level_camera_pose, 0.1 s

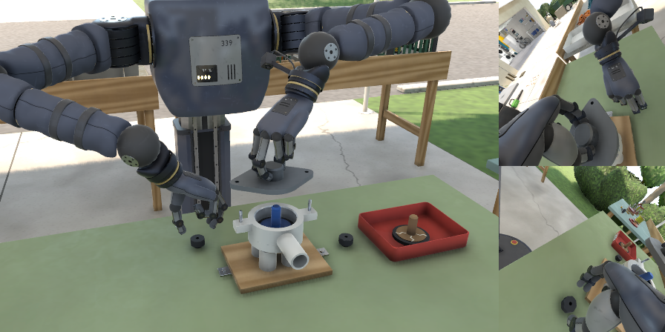R -104 504 811, 0 100 0, 88 0 47, 47, tips 15 16 124, 23 78 125, 6 77 125, -10 40 66, -21 39 59. L 42 365 778, 0 100 1, 67 -1 74, 31, tips 15 -22 124, 24 -68 126, 7 -68 125, -10 -42 56, -22 -42 51. Base. Camera 558, 0 42 91, 100 0 0
R474626453500600500588500547047t500500500i500500500m500500500r500500500l500500500 L511591444500600501567499574031t500500500i500500500m500500500r500500500l500500500 B500500500

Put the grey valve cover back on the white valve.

Rl500500499 L512595439500600500567500574016t502473492i498514496m500513495r500498499
